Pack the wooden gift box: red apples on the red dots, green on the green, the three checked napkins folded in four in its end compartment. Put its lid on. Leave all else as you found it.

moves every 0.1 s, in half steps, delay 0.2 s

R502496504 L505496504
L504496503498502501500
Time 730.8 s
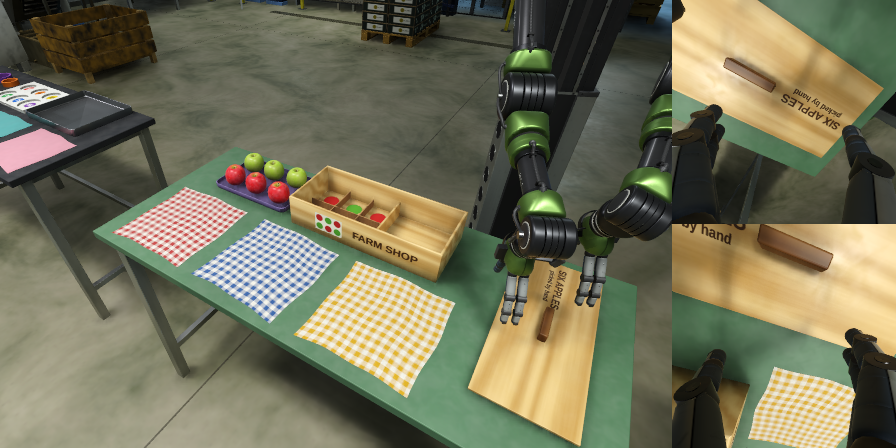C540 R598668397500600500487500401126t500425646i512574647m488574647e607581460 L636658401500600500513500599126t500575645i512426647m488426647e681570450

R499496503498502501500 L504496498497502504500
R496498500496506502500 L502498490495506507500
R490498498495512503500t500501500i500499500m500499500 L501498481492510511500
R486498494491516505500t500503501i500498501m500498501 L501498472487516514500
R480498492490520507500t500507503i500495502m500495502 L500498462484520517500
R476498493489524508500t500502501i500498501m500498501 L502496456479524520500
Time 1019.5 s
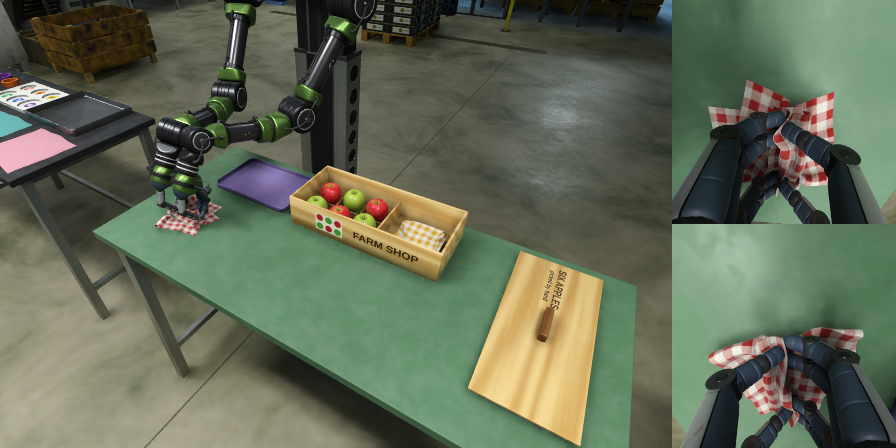C540 R377685496501600501551499586000t500493642i512509645m488509645e407635594 L397685485501600501449501414000t500506642i512493645m488493645e472634555

Rt500491503 Li500492503m500494502
Rt500493501 Li500495501
R501494502 L501494502i500499500
R501490502m500501500 L501490502m500499500
R501486502t500502500 L501486502
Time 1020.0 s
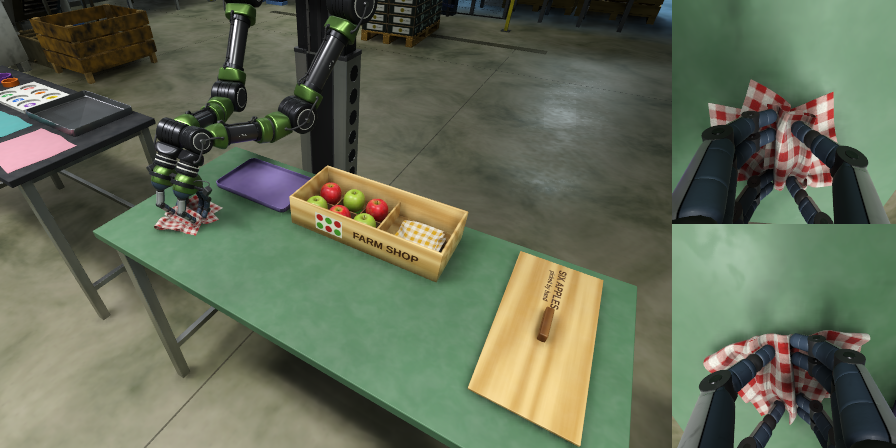C540 R377685496501600501551498586016t500482646i512515647m488515647e407635594 L397685484501600501449502414016t500517645i512484647m488485647e472634555

R503484501t500500499i500503500m500503500 L500484500t500503500i500498500m500497500
R503484501 L500484500
R503484501t500497500i500505500m500505500 L502484499t500505500i500495500m500495500
R501484502 L502482499
R500484500t500495500i500506500m500506500 L501484497t500505500i500494500m500494500
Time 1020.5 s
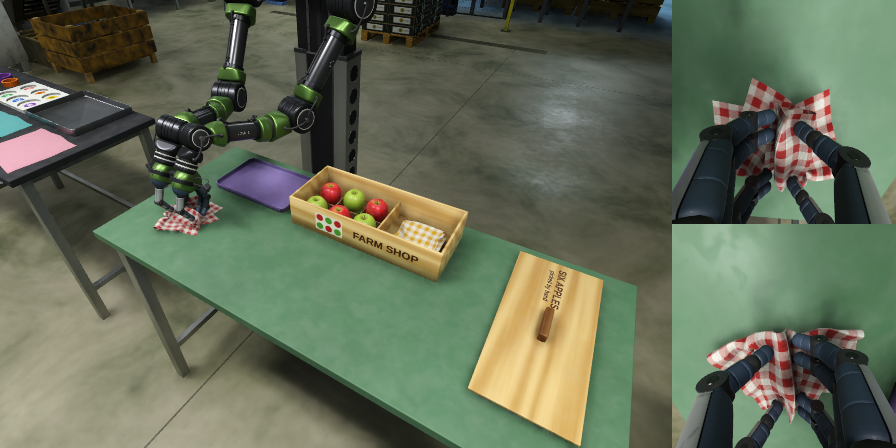C540 R378683495501600501551499586020t500480645i512517647m488518647e407635594 L397683484501600501449502414020t500519646i512482647m488483647e471634555

Lt500504500
R502494499t500495500i500505500m500505500 L499494498t500505500i500495500m500495500
Rt500496500i500504500m500504500 L499498498t500504500i500496500m500496500
Rt500495500i500506500m500505500 L501498497t500505500i500495500m500495500
R502498499t500496500 L501498497t500504500i500496500m500496500
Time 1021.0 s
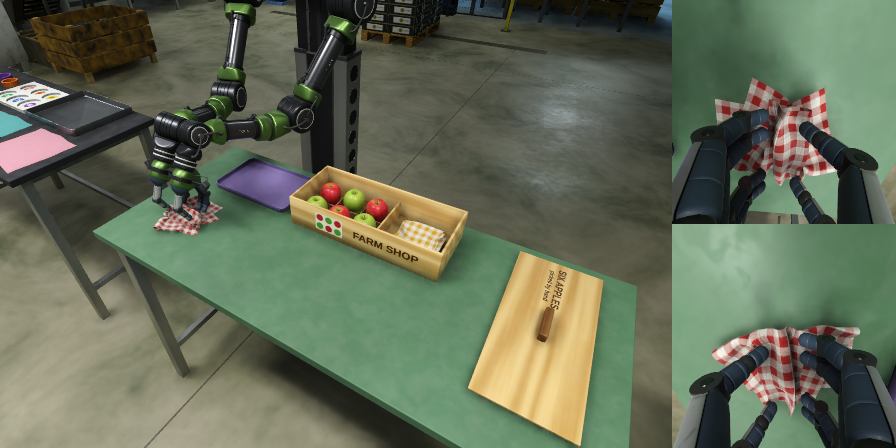C540 R378680495501600501551499586034t500474646i512525647m488525647e407634593 L397680484501600501449502414035t500526646i512475647m488475647e471633554

Rt500495500i500505500m500505500 Lt500505500i500495500m500495500
Rt500496500i500504500 L500498500t500504500i500496500m500495500
Rt500495500i500505500m500506500 L502498499t500505500i500495500m500495500
R502498499t500496500 L502498499t500504500i500495500m500495500
L502498499t500503500
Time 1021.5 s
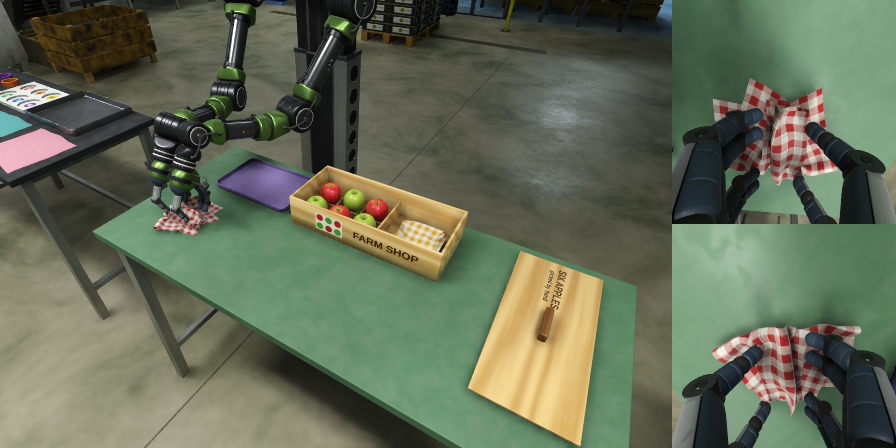C540 R378680495501600501551498586048t500467646i512532647m488531647e407634593 L397680483501600501449502414048t500533646i512468647m488468647e471633554

hold
Rt500496500i500504500m500503500 Lt500504500i500496500m500497500
Rt500497500 Li500497500
hold
hold
Rt500497500i500503500m500504500
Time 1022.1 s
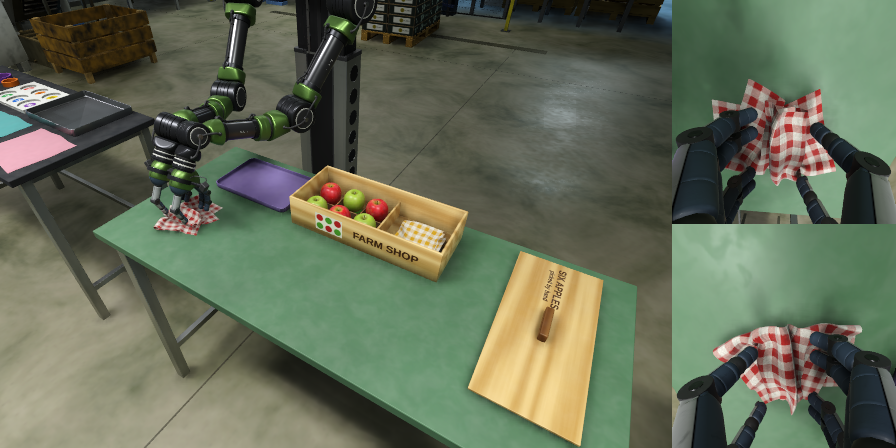C540 R378680494501600501551499586058t500462646i512537647m488537647e407634593 L397680482501600501449502414059t500539646i512462647m488463647e471633553

hold
Rt500497500
hold
R501502502 L501502502
R501508502 L501508502
R501516502 L501516502
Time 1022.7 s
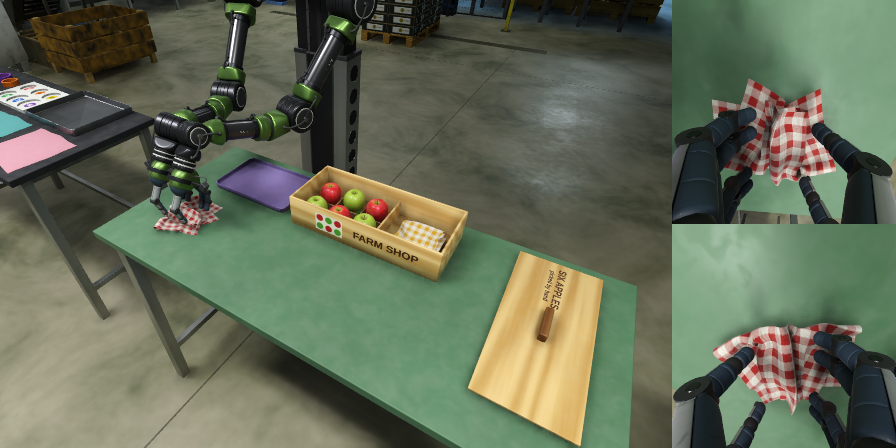C540 R378680494501600501551499586065t500458646i512540647m488541647e407634593 L397680482501600501449502414061t500540646i512462647m488462647e471633553

R501522502 L501522502
R501524502 L501524502
R501522502 L501522502
R501518502 L501520502
R502514504 L501514502
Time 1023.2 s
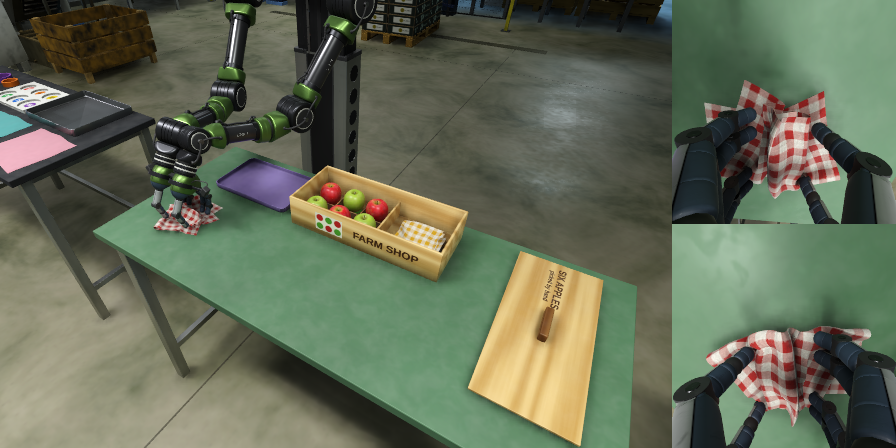C540 R378684494501600501551498586066t500458646i512540647m488541647e407634593 L397684482501600501449502414061t500540646i512462647m488462647e471633553

R501510502 L501510502
hold
Ri500501500
Lm500499500
hold
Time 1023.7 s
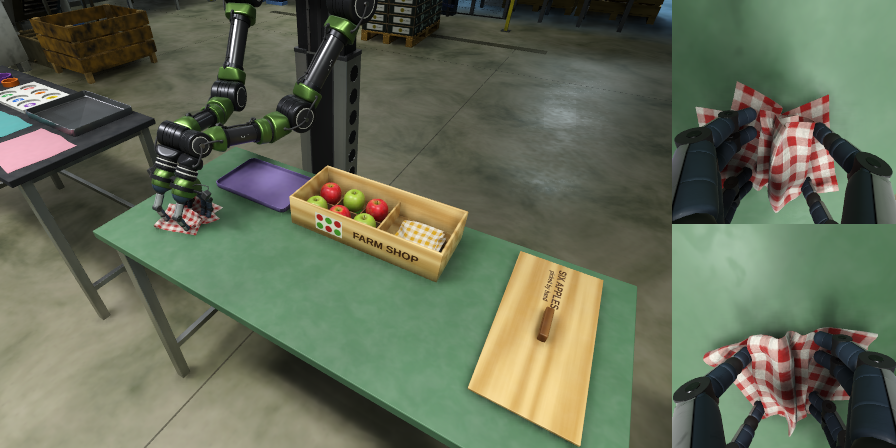C540 R378687494501600501551499586066t500458645i512541647m488541647e407634593 L397687482501600501449501414061t500539646i512462647m488462647e471633553

hold
Rt500497500i500503500m500503500 Lt500503500i500497500m500496500
Rt500495500i500505499m500505499 Lt500505500i500496500m500494499
R502502504t500494500i500506499m500506499 Lt500507500i500495500m500492499
Rt500494500i500505500 Lm500493500
Rm500501500 Lt500504500m500498500
Rt500494500i500502500m500502500 Lt500505500i500497500m500499501
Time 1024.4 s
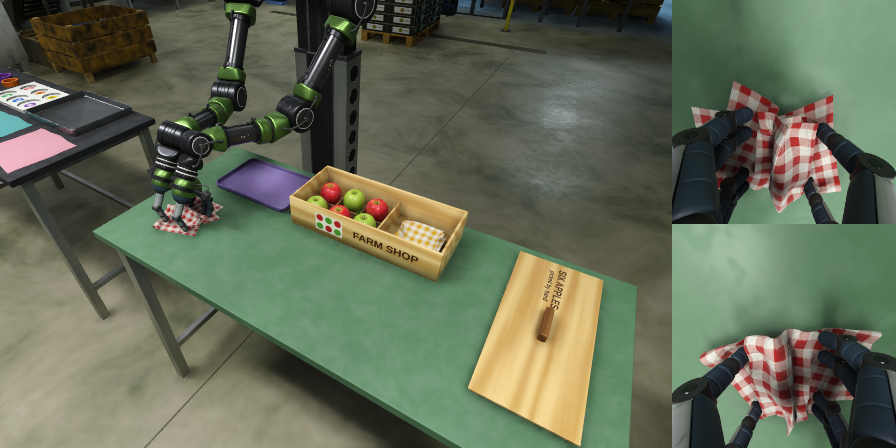C540 R378687494501600501551499586075t500454645i512546646m488546646e407634593 L397687482501600501449501414070t500544646i512458647m488456646e471633553

Ri500502500 Lt500505500i500497500
Rt500494500i500504500m500504500 Lt500507499i500495500m500497500
Ri500504500 Lm500496500
Rt500495500i500506500m500504500 Lt500506500i500495500m500493500
Rt500496500i500505500 Lt500504500m500494500
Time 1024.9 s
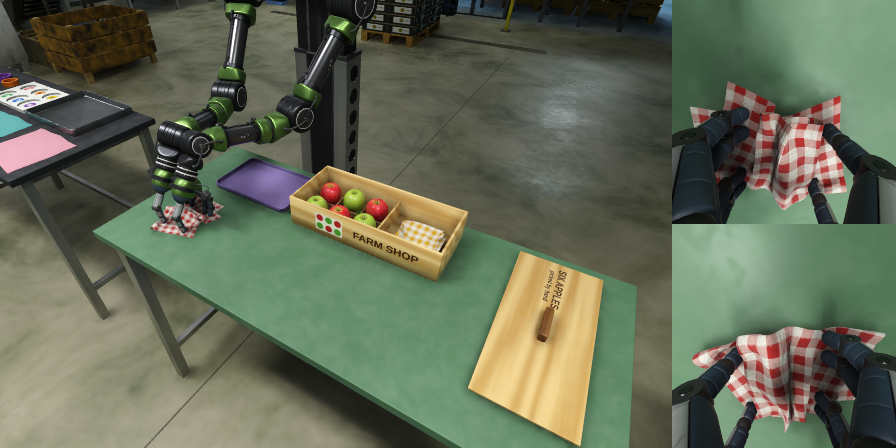C540 R378687494501600501551499586086t500447645i512550646m488549646e407634593 L397687482501600501449501414081t500552645i512453647m488454647e471633553

Rt500495500i500507500m500504500 Lt500505500i500495500m500492500
R501500502500500500500
Rt500495500i500506500m500505501 Lt500505500i500495500m500493499
Rm500504500 Lm500494499
Rt500495500i500505500m500505500 Lt500505500i500495499m500495499
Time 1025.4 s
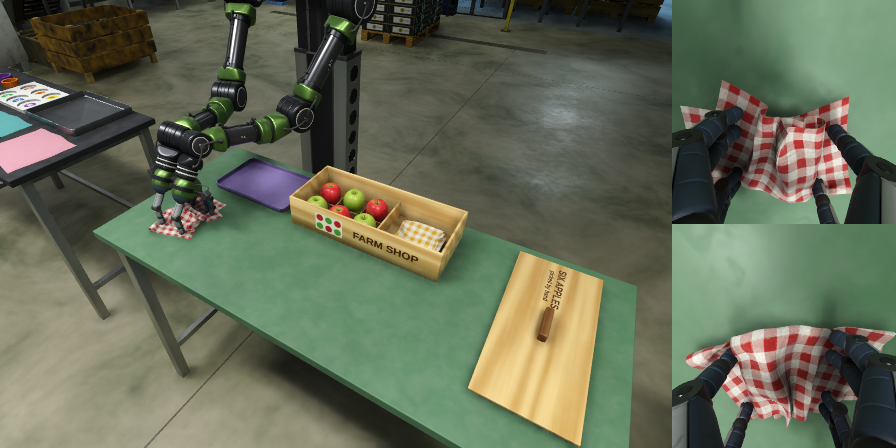C540 R378687494501600501551499586098t500441645i512558646m488554646e407634593 L397687482501600501449501414095t500558645i512447647m488444647e471633553

Lt500504500m500499500
Rt500495499i500505499m500505500 Lt500505500i500495500m500499501
Rm500503500 Li500496500
Rt500495500i500505500m500504500 Lt500505500i500495500m500497500
Rt500497500i500501500m500503500
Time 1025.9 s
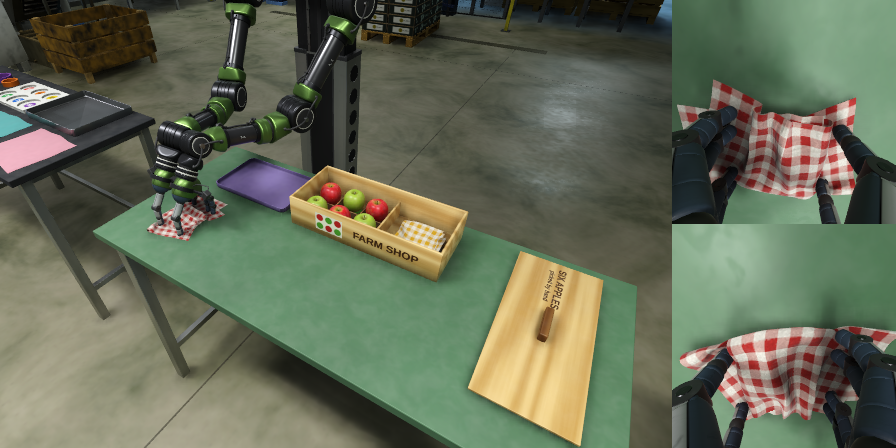C540 R378687494501600501551499586111t500435645i512564646m488561647e407634593 L397687482501600501449501414108t500565645i512441646m488439646e471633554

Rt500496500i500501501m500505500 Lt500504500i500495500m500495500
hold
Rt500496500i500502500m500504500 Lt500504500i500495500m500495500
hold
Rt500496500i500504500m500504500 Lt500504500i500496500m500496500
Li500497500
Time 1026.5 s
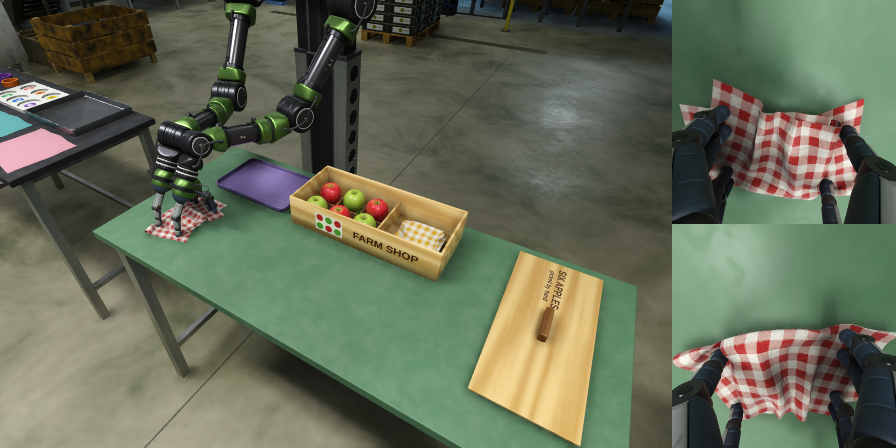C540 R378687494501600501551499586122t500428645i512567647m488567647e407634594 L397687482501600501449501414121t500571645i512433646m488433647e471633554

Rt500497500i500504500m500504500 Lt500504500i500496500m500496500
L501500502498500501500
hold
Rt500500501 Lt500499500
Rt500501501 Lt500498501
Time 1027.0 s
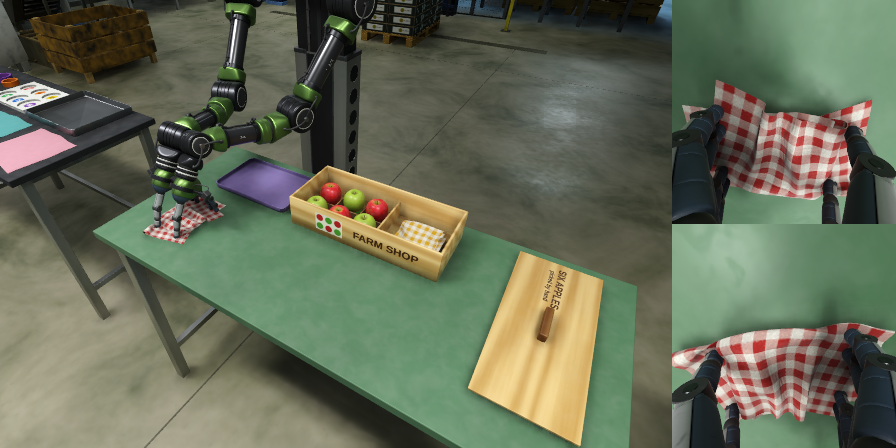C540 R378687494501600501551499586126t500423645i512572646m488573646e407634594 L397687482501600501449501414126t500577645i512428646m488427646e471633554

Rt500502501 Lt500498501
Lt500498501
Rt500502501 Lt500498501
Rt500503501 Lt500497501
hold
L503498501
R501496502t500503500 L503494501
R501490502 L503488501t500498500
R501482502 L500482500
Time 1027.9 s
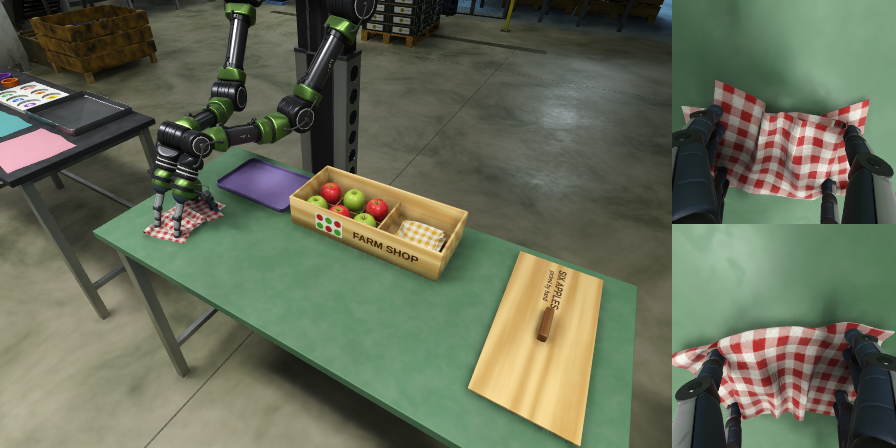C540 R378687494500600500551499586126t500425646i512573646m488573647e407634594 L396687482501600500449500414126t500575646i512427646m488426646e471633554

R500474500t500502500i500499500m500499500 L500474500t500498499i500503500m500503500
R499472498t500506502i500494502m500494502 L499470498t500496502i500505502m500505502
R498470496t500512504i500489503m500489503 L499470498t500497500i500503500m500503500
R494472494t500501500i500497500m500498500 L498472496t500495501i500504501m500503501
R494472492t500502500i500499500m500499500 L498474496t500488502i500509502m500509502
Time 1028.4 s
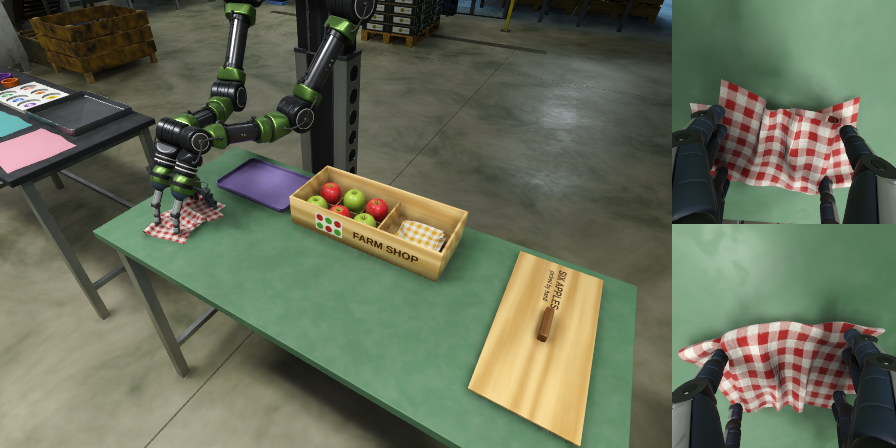C540 R378684494501600501551499586125t500429646i512572647m488572647e407634593 L397684482501600500449500414125t500572646i512429647m488429647e471633554

R494480492500498500500t500509501i500494501m500494501 L497480495502498499500t500498499i500503499m500503499
R494490492t500500498i500498499m500499499 L497490495t500497500i500503500m500503500
R494496492t500499497m500500498 L496496493t500503498i500498498m500498498
R493498490t500498497i500500498m500501498 L494498494t500500499i500500499m500500499
R493498490t500502499i500498499m500498499 L494498492t500491501i500507501m500507501
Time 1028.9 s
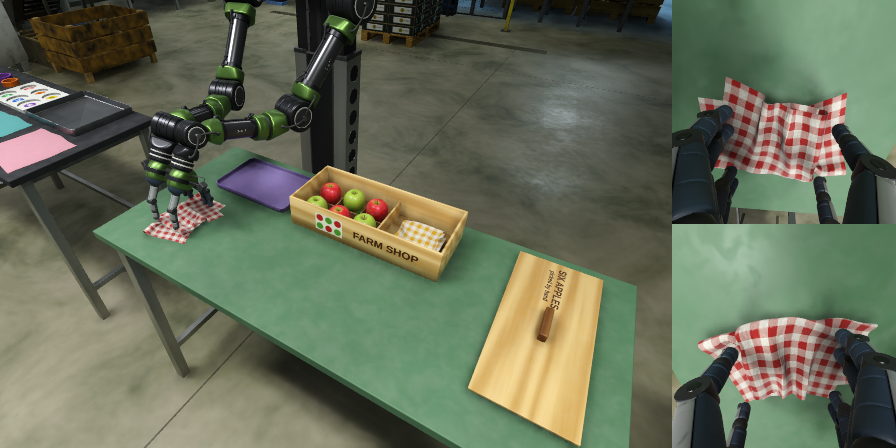C540 R376679492501600501550499587107t500439648i512563648m488563649e406632591 L396679481501600501450501413111t500564647i512436647m488436648e469631552

R493498490t500505500i500496500m500496500 L495498491500498500500t500497500i500504500m500504500
R494498492500498500500i500495500m500496500 L494498489t500497499i500504499m500504499
R494498492t500505500i500495500m500496500 L495498491t500499499i500502499m500502499
R494498494i500496500m500496500 L494498492500498500500t500497499i500504499m500504499
R495498496t500505500i500495500m500495500 L495498491t500496500i500505500m500505500
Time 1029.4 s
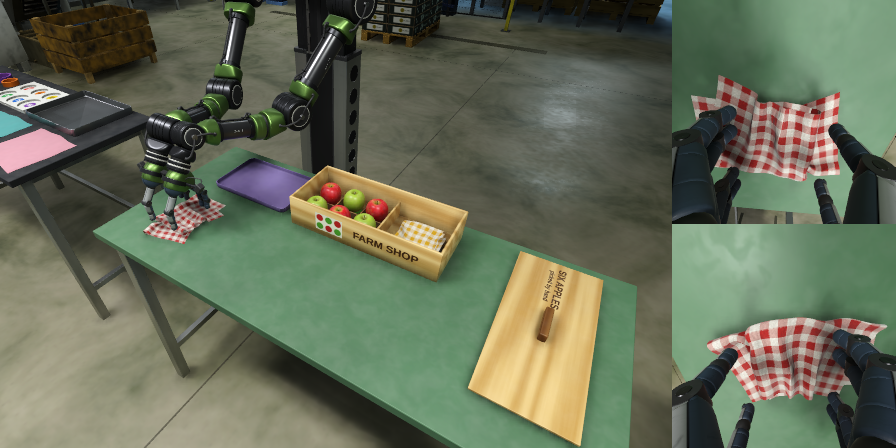C540 R374679490501600501550499587103t500440645i512560647m488561647e405630588 L394679479501600501451502413102t500560646i512441647m488440647e468629550

R498498496m500495500 L495498491t500496500i500506500m500505500
R499498498i500497500m500495500 L495496491498498501500t500495500i500506500m500506500
Rt500506500i500497500 L494498492t500496500i500505500m500506500
Rt500511500i500493500m500494500 L494498492500498500500t500496500i500506500m500506500
Rt500499500i500499500m500499500 L496498493t500495500m500505500
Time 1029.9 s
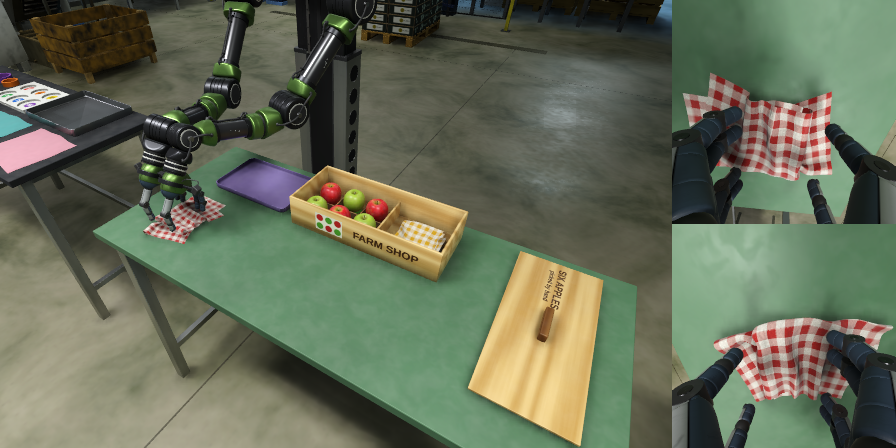C540 R373679488501600501549499587091t500446645i512554647m488555647e404629587 L393679476501600501452502412090t500554646i512448646m488447646e466627548

Rt500496500 L496498493i500506500m500506500
Ri500503500 L496498493t500495500
L497498495500498500500t500495500i500505500m500505500
L498498496t500495500m500504500
L499498498t500497500
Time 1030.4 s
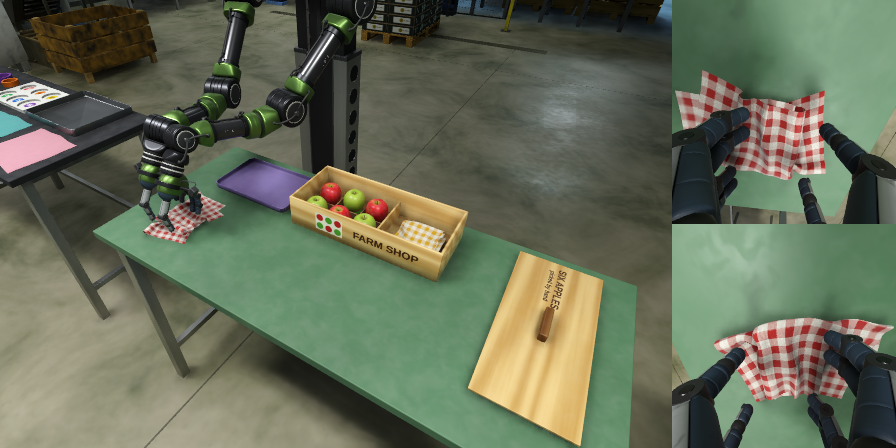C540 R373679488501600501549499587087t500447645i512551647m488552647e404628587 L391679474501600501453502412076t500548646i512455646m488455646e464624547

Lt500491499i500508500m500508500
L500498500t500498500i500501500m500501500
hold
Lt500500501i500500501m500500501
Lt500499500i500501500m500501500
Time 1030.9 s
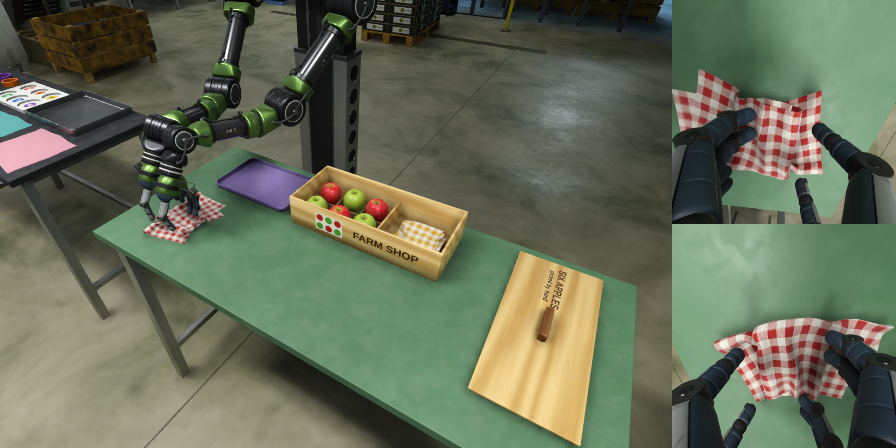C540 R373679488501600501549499587088t500447645i512552647m488552647e404629587 L391679473501600501453502412061t500539645i512462646m488462646e463623546

R501502502 L501502502
R501510502 L501508502
R501520502 L501520502
R501530502 L503530501
R501532502 L503532501
R502528504 L503528501
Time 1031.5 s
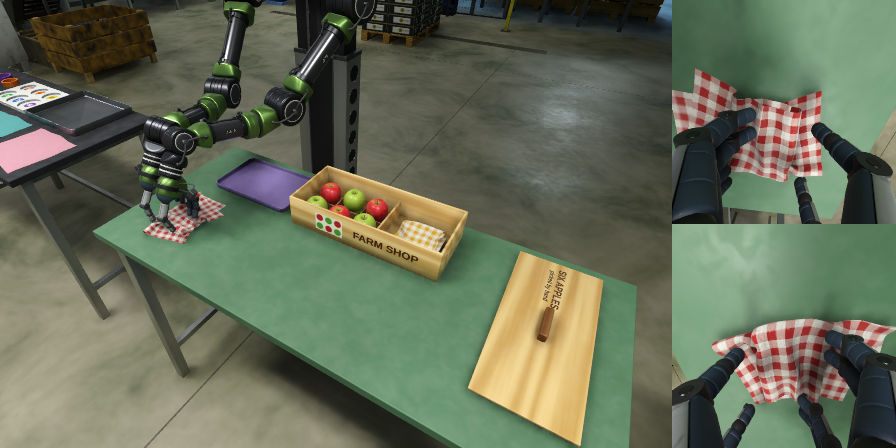C540 R373680488501600501549499587088t500447645i512552647m488552647e404629587 L391680473501600501453502412061t500539646i512462646m488462646e463623546

R502520504 L501520502
R502514504 L502514504
R501508502 L502508504
hold
hold
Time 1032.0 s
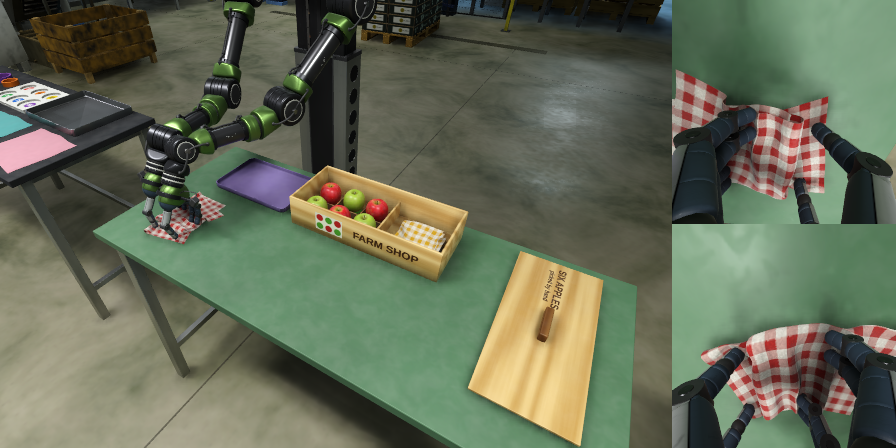C540 R373687488501600501549499587088t500447645i512552647m488552647e404629587 L391687473501600501453502412061t500539646i512462646m488462646e463623545

hold
hold
Rt500499500 L500502500500502500500t500503500i500497500m500497500
L497502499t500505500i500496500m500495500
L496502497500504500500t500507500i500495500m500495500
L496500497500504500500t500506500
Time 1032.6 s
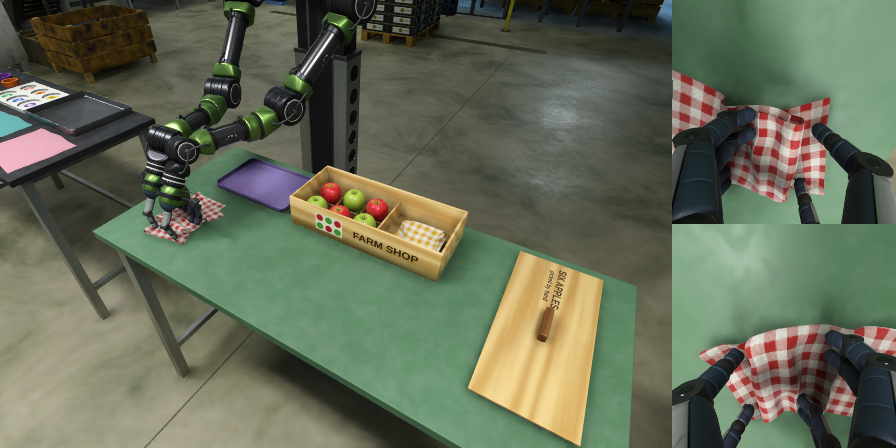C540 R373687488501600501549499587089t500447645i512553647m488552647e404629587 L391687473501600501453501412061t500540645i512461646m488462646e463623545

L497500495500504500500t500508500i500494500m500495500
Rt500497500i500503500m500503500 L497500495501504502500t500507500i500494500
R500500500 L497500495t500509500i500492500m500494500
R499500498500502500500t500495501i500505500m500505500 L496500497500504500500t500507500i500492500m500495500
R497500499500504500500t500495501i500505500m500505500 L496500497t500507500i500491500m500493500
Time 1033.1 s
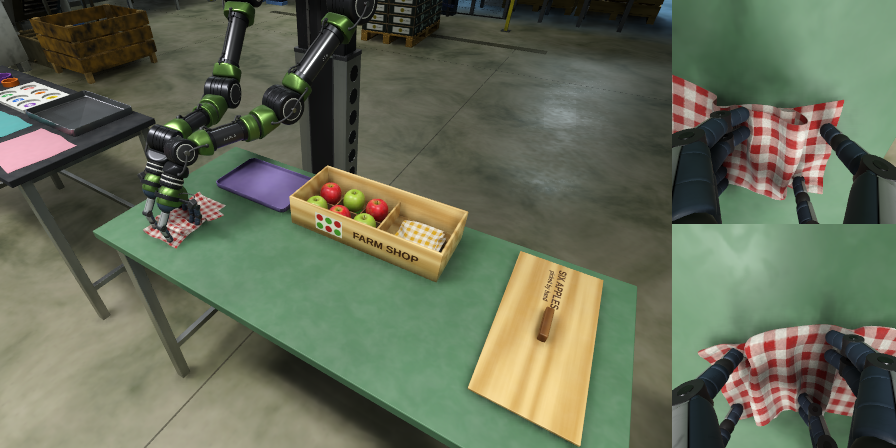C540 R373687488501600501549499587091t500445645i512554647m488553647e404629587 L389687472501600501450501413079t500550645i512454646m488454646e462621544

R496500497500504500500t500494500i500506500m500507500 L496500497500504500500t500507500i500491500m500494500
R496500497500504500500i500503500m500503500 L497500495t500506500i500492500m500495500
R496500497500504500500t500494499i500503500m500503500 L497500495t500507499i500491499m500494500
R496500497500504500500 L497500495500502500500
R495500498500504500500t500494500i500504500m500503500 L495498496t500506499i500494499m500494500
